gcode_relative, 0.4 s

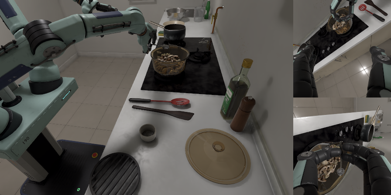R 632 449 207, 12 73 -67, 21 64 74, 0, tips 0 -13 158, 15 9 161, -15 9 160. L 370 503 309, 74 0 -67, -37 -83 -41, 152, tips 0 92 177, 15 -91 178, -15 -91 178. Camera 807 -479 581, -18 74 -64, 98 19 -6

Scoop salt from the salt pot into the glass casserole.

T1 G91 G1 X12.5 Y11.2 Z14.4 A11.9 B10.9 C-3.1 S0.0
